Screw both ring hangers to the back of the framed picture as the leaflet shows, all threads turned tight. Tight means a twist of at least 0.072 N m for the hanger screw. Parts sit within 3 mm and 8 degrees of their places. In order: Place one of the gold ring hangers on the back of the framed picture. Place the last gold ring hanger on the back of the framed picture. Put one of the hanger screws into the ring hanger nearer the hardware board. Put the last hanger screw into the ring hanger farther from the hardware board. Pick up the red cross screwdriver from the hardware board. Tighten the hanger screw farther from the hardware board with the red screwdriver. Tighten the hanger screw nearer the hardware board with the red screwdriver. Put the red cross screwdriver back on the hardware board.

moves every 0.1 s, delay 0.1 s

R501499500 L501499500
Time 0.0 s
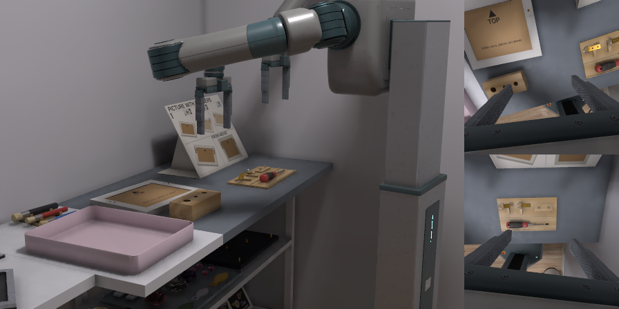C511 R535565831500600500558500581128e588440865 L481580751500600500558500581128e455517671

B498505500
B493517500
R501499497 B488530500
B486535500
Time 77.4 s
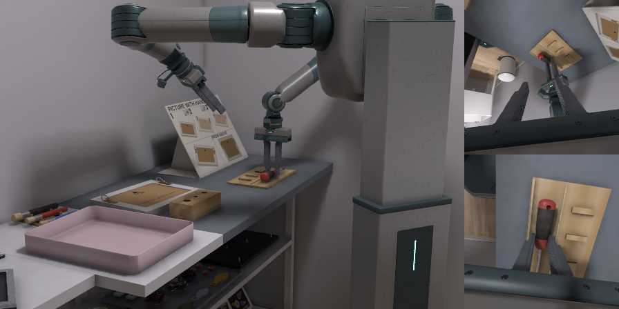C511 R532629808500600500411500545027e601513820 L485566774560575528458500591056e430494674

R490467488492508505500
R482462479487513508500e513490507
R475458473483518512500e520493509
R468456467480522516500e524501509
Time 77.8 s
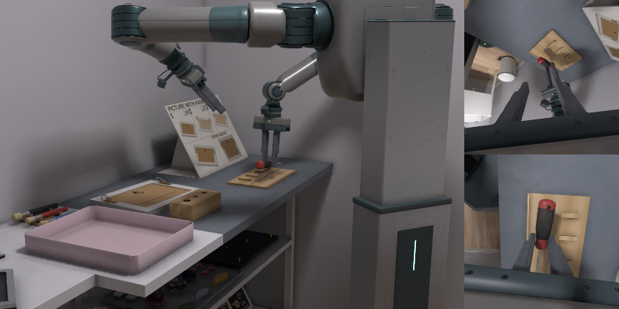C511 R526617803491599488418499557027e606509823 L485566774560575528458500591056e430494674

R463454464478524520500e528508509
R459453462478526523500e530511508
R458452463479526525500e529511507
R461456466482524524500e524511505
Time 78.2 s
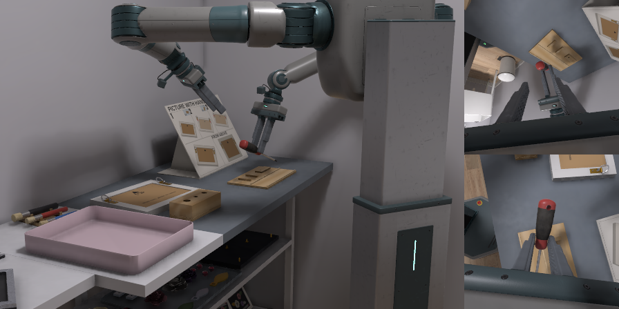C511 R515604792466590473435498576027e614510826 L485566774560575528458500591056e430494674

R466461470485521521500e517514502
R475470477489516517500e513513501 L502501500
R483478484492511512500e509512500 L504502501
R492487490495506507500e505507500 L506505501
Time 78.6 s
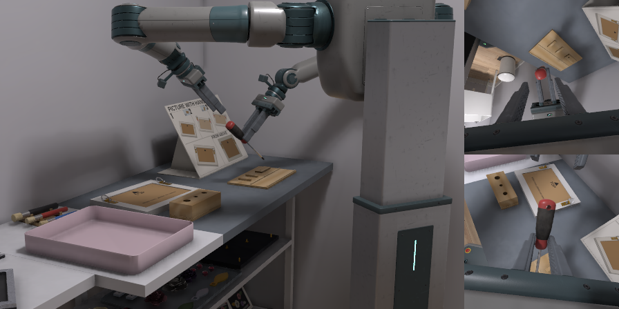C511 R503592783440574470455499589027e620513827 L485567774560575528458500591056e430494674

L507505502
L507505501
L505504501
L504502500
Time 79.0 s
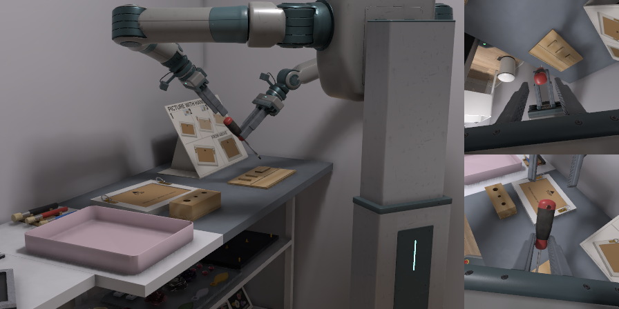C511 R502590781436571470458501591027e622515827 L486569775560575528458500591056e430495675

hold
hold
hold
L504502501
L508506502
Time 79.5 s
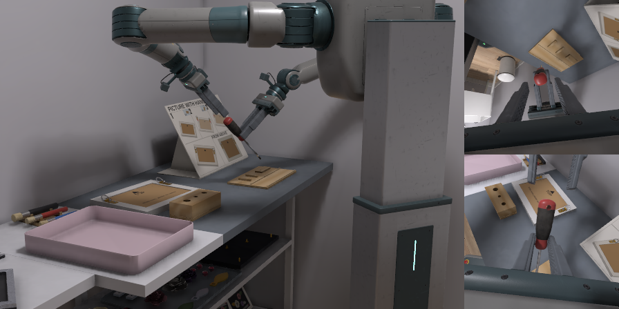C511 R502590781436571470458501591027e622515827 L487569775560575528458500591056e430495676

L514514504
L519520506
L522523508500500500500
L522523508
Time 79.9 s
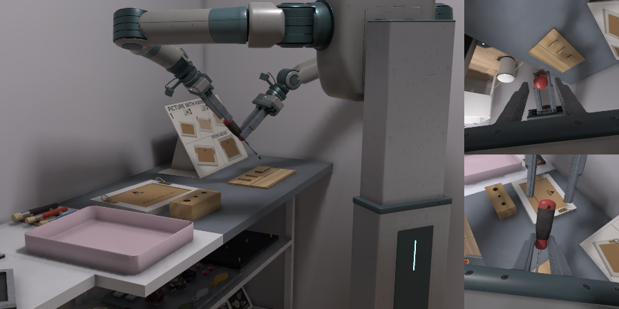C511 R502590781436571470458500591027e622515827 L491574777560575528458500591056e430496679

L519520506
L516516505e502506517
L511511503e502502515
L508507502e501500510
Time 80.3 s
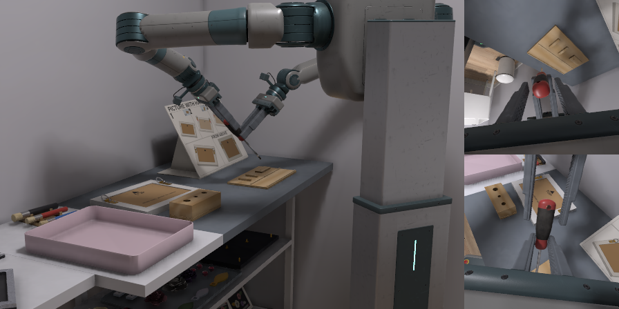C511 R502590782436571470458501591027e622514827 L497581779561575528459500591056e431499685

Le501501507
hold
hold
hold
L501499499500500500460
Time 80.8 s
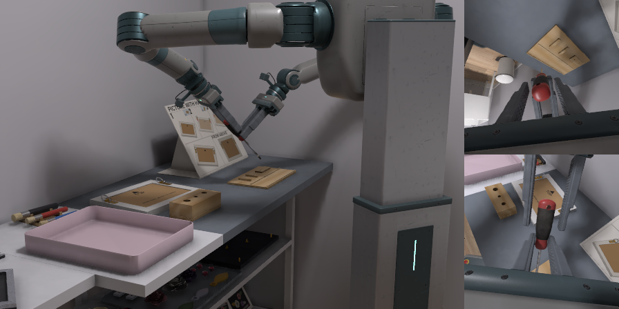C511 R502590781436571470458500591027e621514827 L498583780561575528458500591056e431499687

L502499499500500500460
L502499499500500500465
hold
hold
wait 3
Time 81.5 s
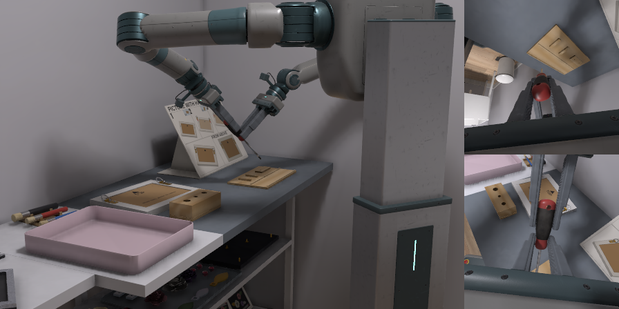C511 R502590781436571470458501591027e621514827 L498583780561574528458500591033e431499687

R501499499500500500523
hold
hold
L501498500
